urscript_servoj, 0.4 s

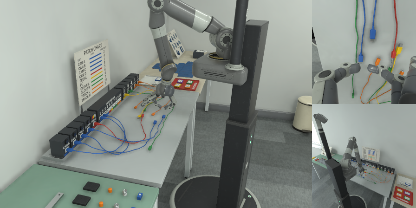R joints -36 56 -20 139 -20 -25 40, 382 48 72, 14 -7 -99, 95 31 11, 17, tips 0 -21 158, 30 125 157, 0 19 160, -30 125 157. Torso joints 948. Base. Camera -402 1521 820, 45 -80 -40, -87 -50 1
servoj([-0.6281, 0.9750, -0.3493, 2.4278, -0.3574, -0.4285, 0.6897])
rq_move(227)
set_thumb([0.000, -0.021, 0.158])
set_index([0.030, 0.125, 0.157])
set_middle([0.000, 0.019, 0.160])
set_ring([-0.030, 0.125, 0.157])
set_torso([0.948])
set_base([0.000, 0.000, 0.0000])

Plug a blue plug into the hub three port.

servoj([-0.6256, 0.9784, -0.3467, 2.4309, -0.3478, -0.4285, 0.6964])
set_middle([0.000, 0.020, 0.159])
set_ring([-0.030, 0.125, 0.156])
set_base([0.000, 0.000, 0.0002])
